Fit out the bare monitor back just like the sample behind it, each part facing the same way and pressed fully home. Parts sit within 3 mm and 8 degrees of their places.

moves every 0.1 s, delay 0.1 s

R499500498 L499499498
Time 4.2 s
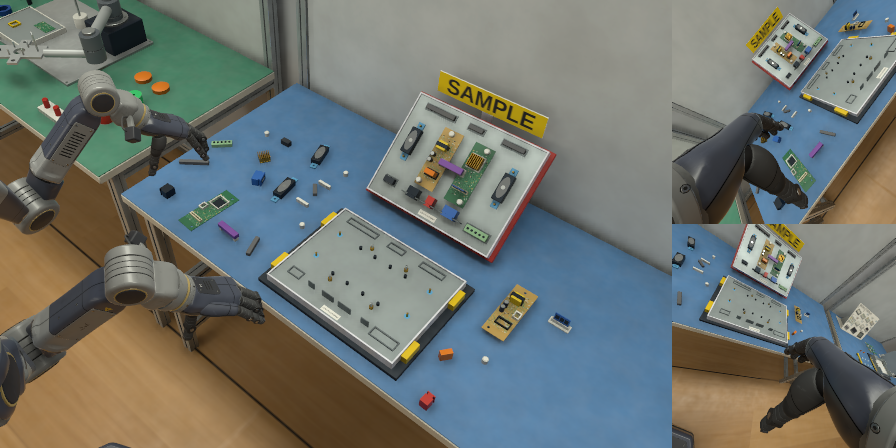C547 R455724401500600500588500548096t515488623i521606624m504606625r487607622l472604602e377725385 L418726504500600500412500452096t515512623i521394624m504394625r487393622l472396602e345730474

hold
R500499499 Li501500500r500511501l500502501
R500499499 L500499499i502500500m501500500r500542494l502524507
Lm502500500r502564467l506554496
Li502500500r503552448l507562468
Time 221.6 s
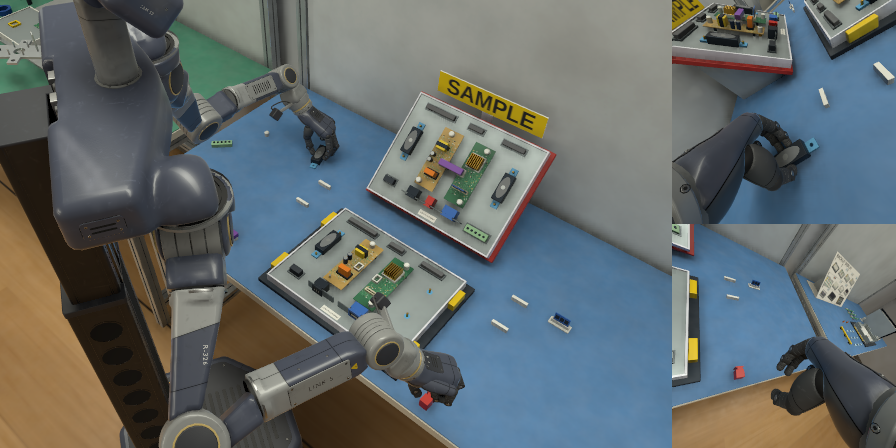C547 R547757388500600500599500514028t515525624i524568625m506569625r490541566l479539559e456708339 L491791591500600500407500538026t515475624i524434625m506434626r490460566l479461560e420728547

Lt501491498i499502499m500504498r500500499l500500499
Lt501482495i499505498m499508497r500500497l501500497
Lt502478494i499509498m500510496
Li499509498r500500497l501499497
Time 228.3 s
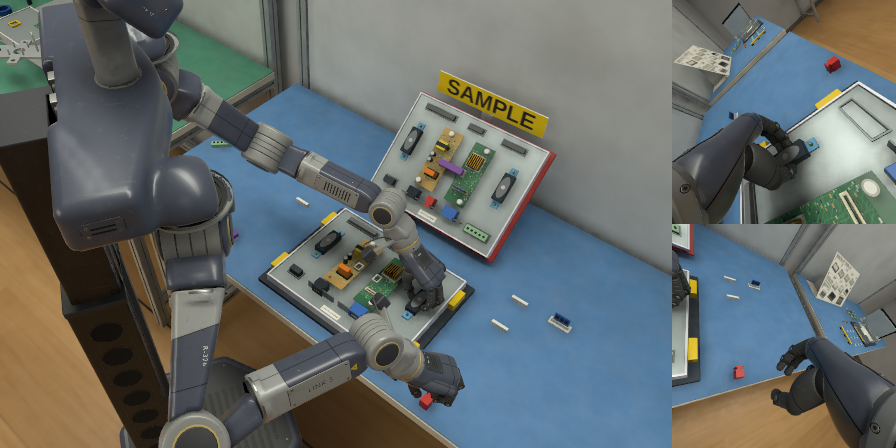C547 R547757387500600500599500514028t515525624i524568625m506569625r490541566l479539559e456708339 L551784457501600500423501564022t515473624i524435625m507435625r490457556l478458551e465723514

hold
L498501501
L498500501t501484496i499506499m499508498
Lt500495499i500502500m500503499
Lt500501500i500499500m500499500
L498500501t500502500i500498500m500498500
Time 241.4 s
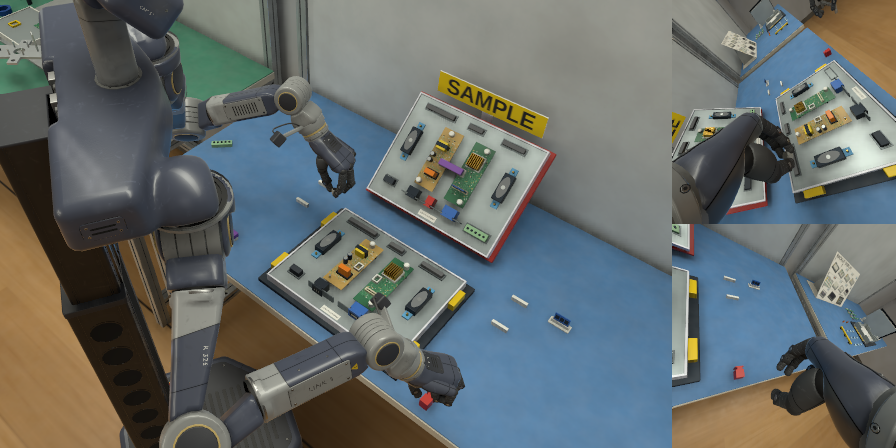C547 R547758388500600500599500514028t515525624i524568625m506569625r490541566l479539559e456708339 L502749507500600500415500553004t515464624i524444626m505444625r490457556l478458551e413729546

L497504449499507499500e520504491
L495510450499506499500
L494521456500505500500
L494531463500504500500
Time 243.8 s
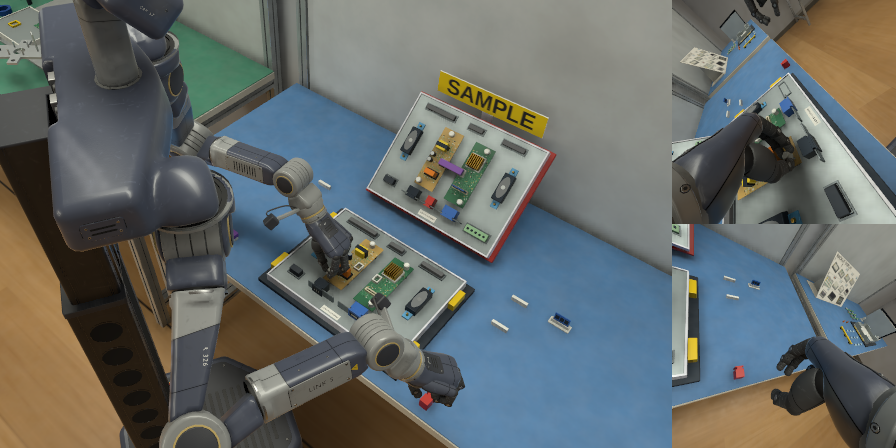C547 R547758387500600500599500514028t515525624i524568625m506569625r490541566l479539559e456708339 L500779474500600500423500564004t515464624i524444625m505444625r490457556l478458551e417736534

L499506501
L499505500
L499505500
L499505500500500499500
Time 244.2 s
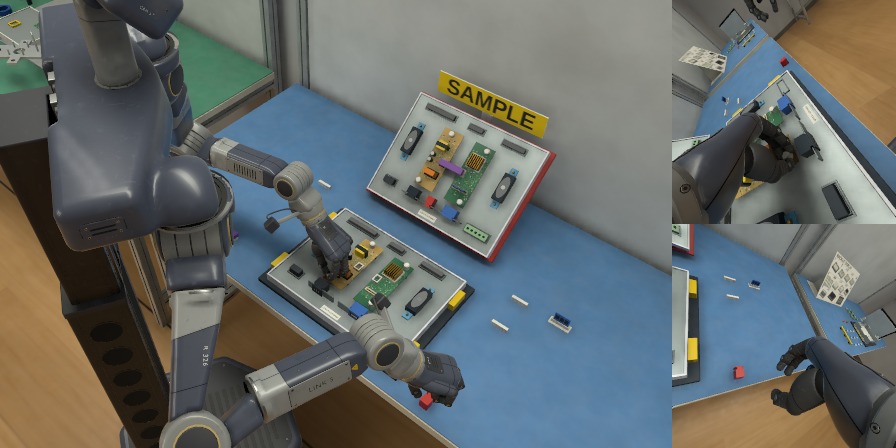C547 R547758388500600500599500514028t515525624i524568625m506569625r490541566l479539559e456708339 L500781474500600500423500564004t515464624i524444625m505444625r490457556l478458551e416736534

L499504501
L498502501
Lt500486495m501505498
hold
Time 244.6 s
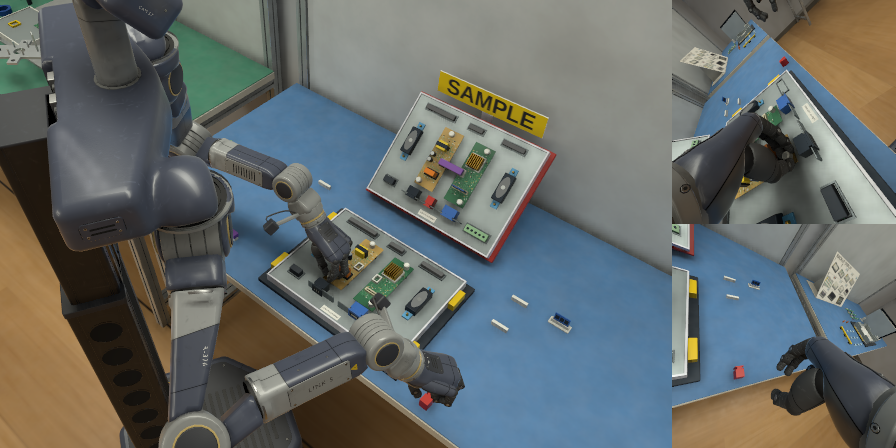C547 R547758387500600500599500514028t515525624i524568625m506569625r490541566l479539559e456708339 L500782474501600500423501564004t515464624i523445625m505444625r490457556l478458551e416736534

hold
L499501501
L499500501t501490497i499505499m499504499
Lt500497499i500502499m500502499
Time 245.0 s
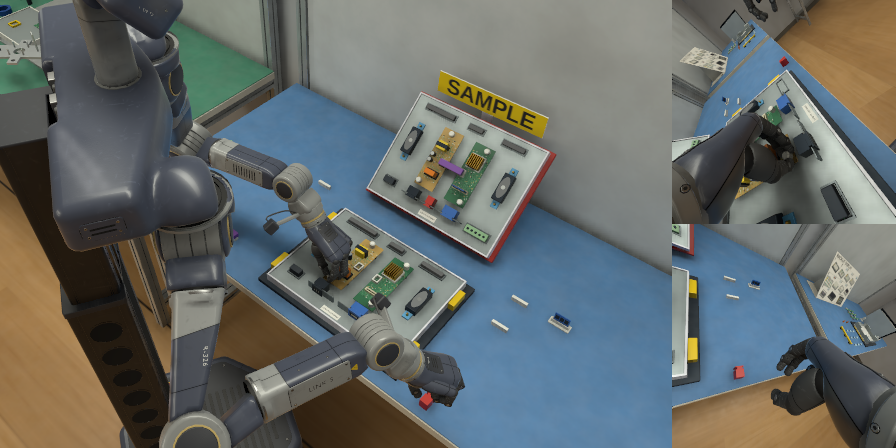C547 R547758388500600500599500514028t515525624i524568625m506569625r490541566l479539559e456708339 L500782474501600500423501564004t514463624i523445625m507443625r490457556l478458551e416736534

Lt500501500i500499500m500499500
Lt500502500i500498500m500498500
Lt500503500i499497500m500497500
Lt500504500i500495500m500496500
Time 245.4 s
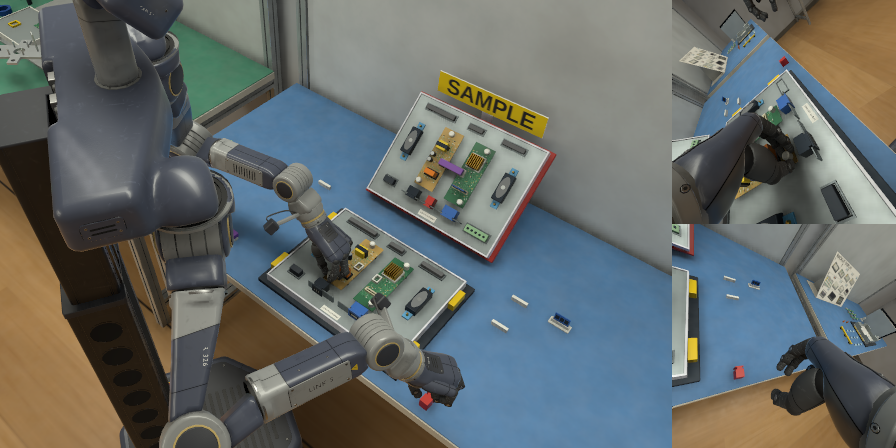C547 R547758387500600500599500514028t515525624i524568625m506569625r490541566l479539559e456708339 L500782474501600500423501564008t514466624i524443625m507441626r490457556l478458551e416736534

Lt501506500i500492500m500494500r500502504l500501504
L499499500t501504500i500491500l500501503
Lt501502500i500492500r500502507l501502506
Li500497500l501501503
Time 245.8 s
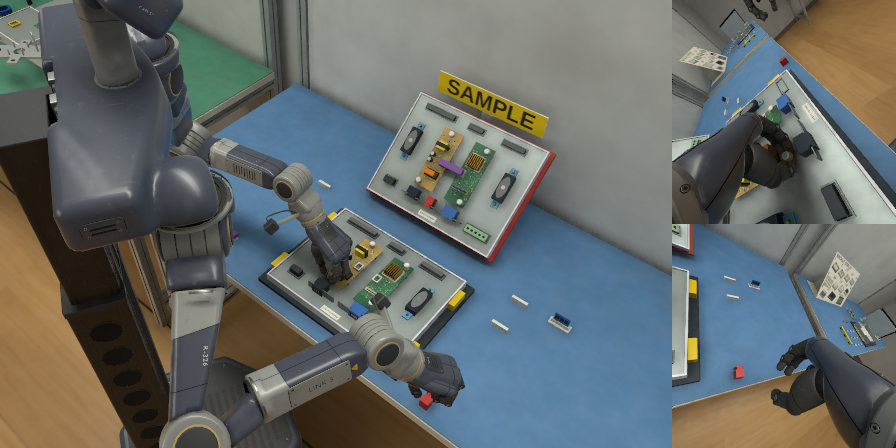C547 R547758388500600500599500514028t515525624i524568625m506569625r490541566l479539559e456708339 L500782474501600501423500564021t515471624i523435625m507436625r490459559l478459554e416736534

Li500501500l500500503
Li500503500m500501500r500500502l500500502
Lr500500502
Lr500500502l501501502
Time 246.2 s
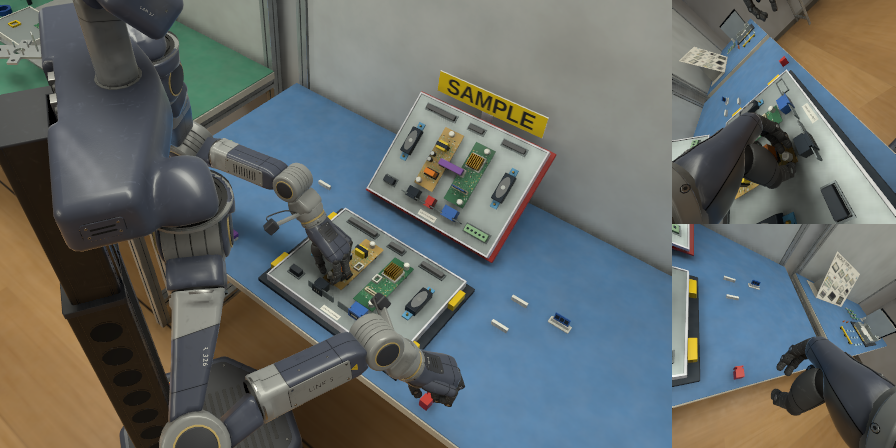C547 R547758387500600500599500514028t515525624i524568625m506569625r490541566l479539559e456708339 L500782474501600501423500564021t515471624i523435625m507435626r490459564l478460558e416737534

hold
Lr500501501
L499496501
L499493501
L498491501
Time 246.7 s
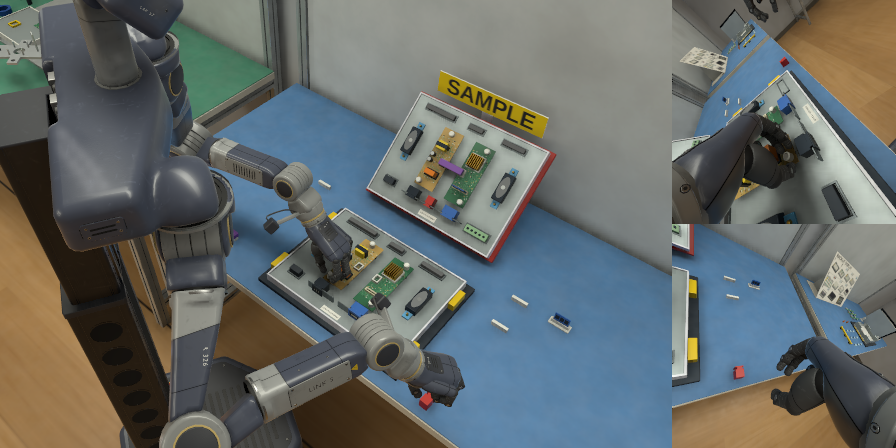C547 R547758387500600500599500514028t515525624i524568625m506569625r490541566l479539559e456708339 L500781474501600501423500564020t515471624i523436625m506436626r490460566l479461559e416736534

L499490500
L503492497
L506495494500500501500
L508498493
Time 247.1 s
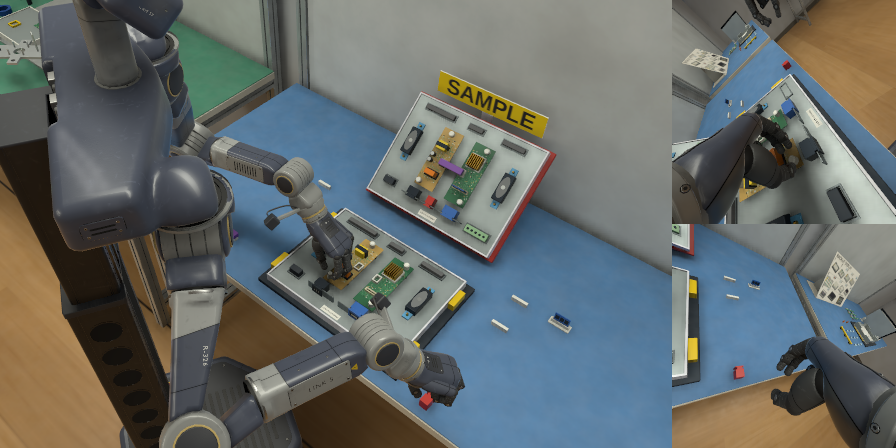C547 R547758388500600500599500514028t515525624i524568625m506569625r490541566l479539559e456708339 L501777473501600501423500564020t515471624i523436625m506436626r490460566l479461559e417737533

L507500493
L504501495499500500500
hold
hold
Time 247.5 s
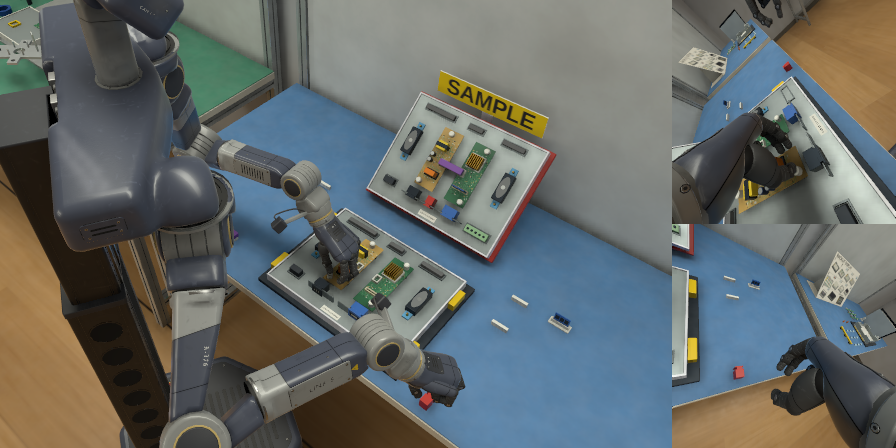C547 R547758387500600500599500514028t515525624i524568625m506569625r490541566l479539559e456708339 L504778470499600500423500564020t515471624i523436625m506436626r490460566l479461559e422737531

L498500501
hold
hold
L499503501
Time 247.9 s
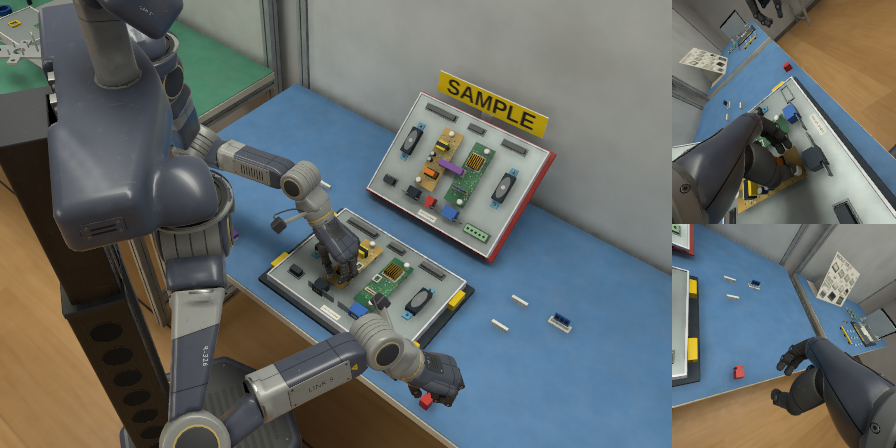C547 R547758387500600500599500514028t515525624i524568625m506569625r490541566l479539559e456708339 L504778470500600500423500564020t515471624i523436625m506436626r490460566l479461559e421737531

L499506501
L499507500
L499509501
L499510501
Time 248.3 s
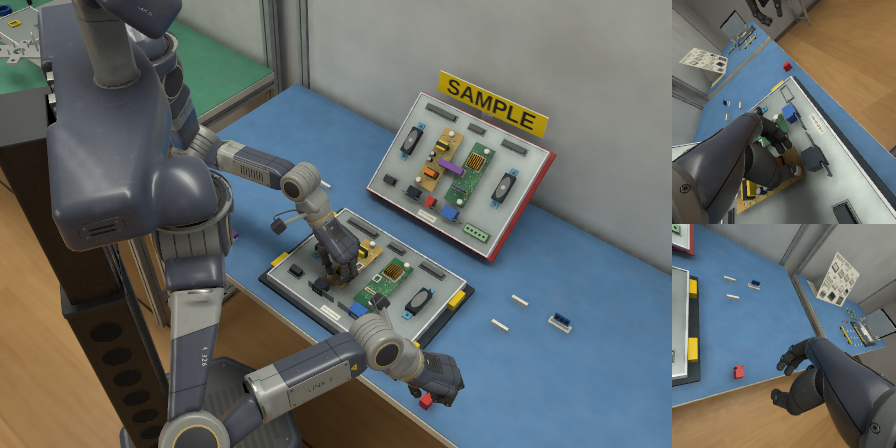C547 R547757387500600500599500514028t515525624i524568625m506569625r490541566l479539559e456708339 L504779470500600500423500564020t515471624i523436625m506436626r490460566l479461559e421737531

L499511501
hold
hold
R500499507 L500504501
R500499516500499500500 L500496501t501506501i500495500m500495500
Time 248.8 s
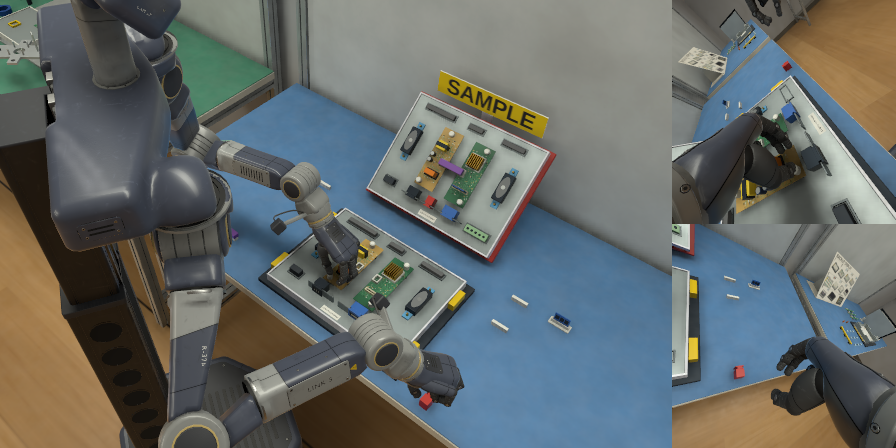C547 R547757388500600500599500514028t515525624i524568625m506569625r490541566l479539559e456708339 L504779470499600500423499564019t514470624i523436625m506436626r490460566l479461559e421737531

R500499529500497500500 L502479503500499499500t501507501
R499499541500496500500 L504462507499498499500
R496499550500496500500 L511459516499496499500t500502500
R494499553500495500500e530513517 L519464527500493500500
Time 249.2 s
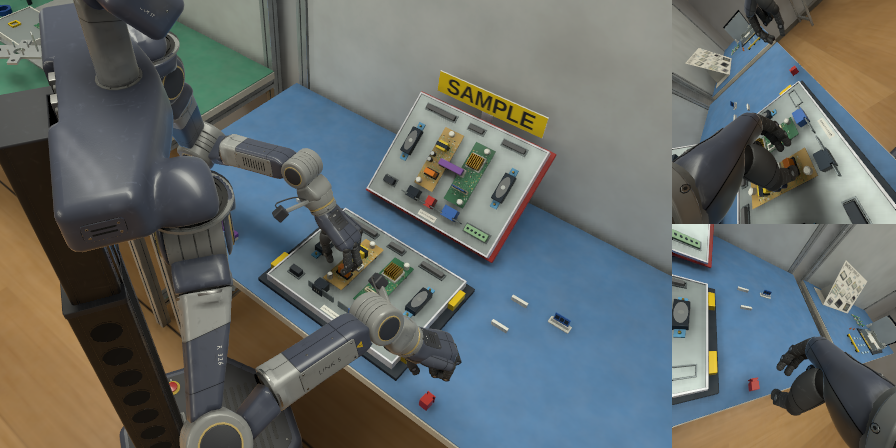C547 R547758402500600500598500519028t515525624i524568625m506569625r490541566l479539559e462712342 L506768473500600500422500562030t515476625i523431625m507431626r490460566l479461559e424736533

R493499555500495499500e531511518 L525474535500491500500t500499500
R492500554500495499500 L528483540500489500500
R489500554500494500500 L527491545500488500500e508489514
R487499553500494500500 L525497547500487500500e503490513
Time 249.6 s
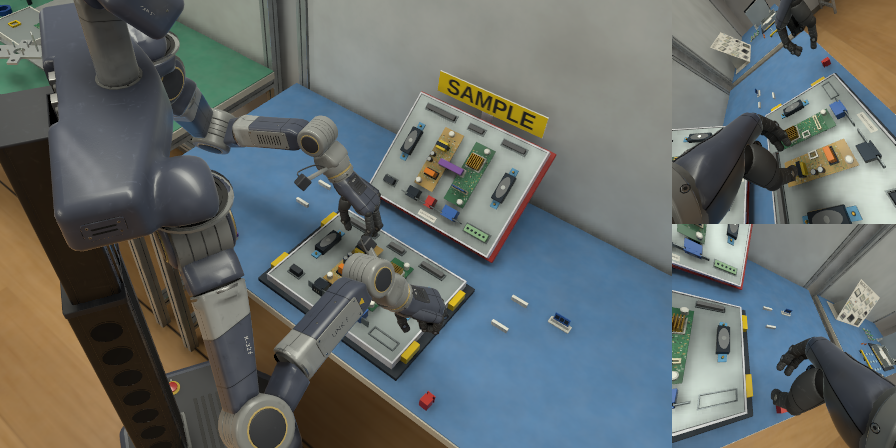C547 R543758426500600500596500526028t515525624i524568625m506569625r490541566l479539559e475717351 L517758489500600500413500550030t515476625i523431625m507431626r490460566l479461559e431732539

R485499552500495500500 L521499549500486499500e500493510
R482499552500494500500 L518499550500485499500
R479499551500494499500 L513500551500484500500
R477500549500494499500e521507533 L508500552501484500500
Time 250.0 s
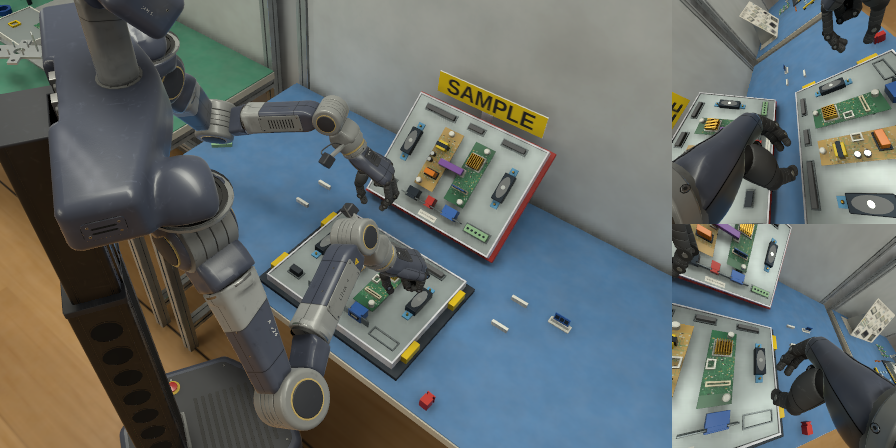C547 R536757449500600500594500535028t515525624i524568625m506569625r490541566l479539559e487722364 L526757511500600499404500530029t515475625i523431625m507431626r490460566l479461559e431728544

R474500547500494500500e520505534 L501499553501483500500
R472500546500494500500e517504535 L494499553500482499500
R469500544501494500500e514504536 L486500550500482500500
R466499542501494500500e512503536 L479500548501483500500
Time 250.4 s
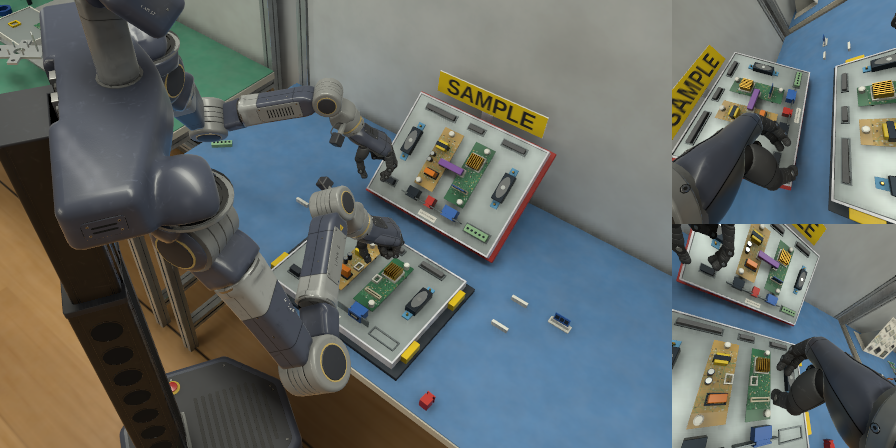C547 R524758470500600499590500543028t515525624i524568625m506569625r490541566l479539559e495725380 L526757535500600499400500503029t515475625i523431625m507431626r490460566l479461559e426728545

R463499540500494500500e509503537 L472500545501483500500
R461500538500494500500e507502538 L467499541500484500500
R459500535501494500500e504501537 L463499537500485500500
R457500533501493500500e502500537 L460500534501485500500
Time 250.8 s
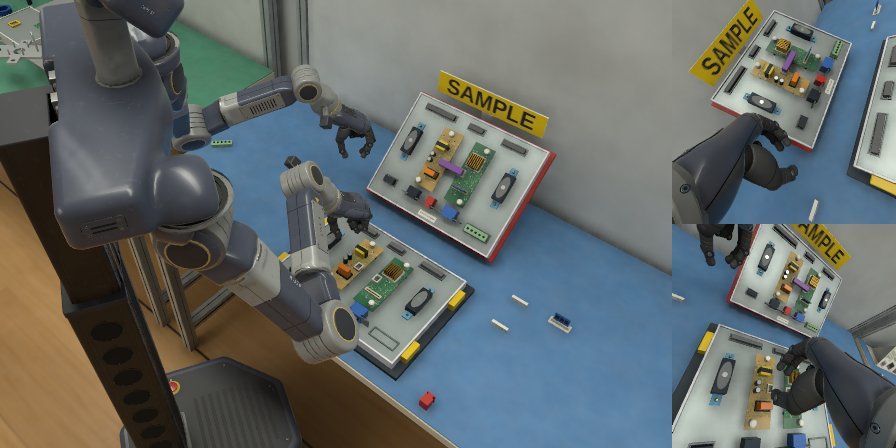C547 R507758488500600499586500552028t515525624i524568625m506569625r490541566l479539559e499726397 L512758554500600499402500478029t515475625i523431625m507431626r490460566l479461559e415732542

R455499530500493500500e499500537 L457500531501486501500
R454499527500494500500e496499537 L455499528500487501500
R452500525501495500500e494498536 L456499524500489501500
R451500523501495500500 L458500520500490501500
